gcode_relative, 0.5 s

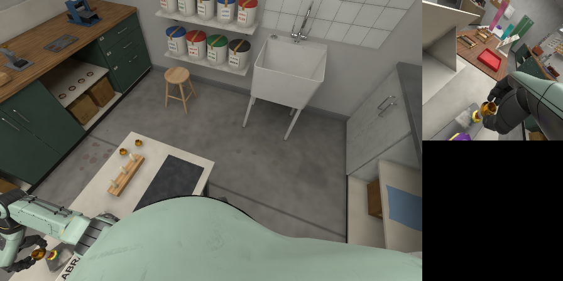R 350 577 147, 0 0 -100, -69 72 0, 34, tips 20 29 149, 31 83 150, 8 83 150, -13 48 80. Base. Camera 98 -22 953, 53 -18 -83, -32 -95 0

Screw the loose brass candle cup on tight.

G91 G1 X0.1 Y0.9 Z-0.1 A0.3 B-0.2 C18.1 S20.8
M100 (thumb) 0.4 5.6 -0.6
M100 (index) -0.8 -4.1 -0.6
M100 (middle) 1.0 -2.9 0.1
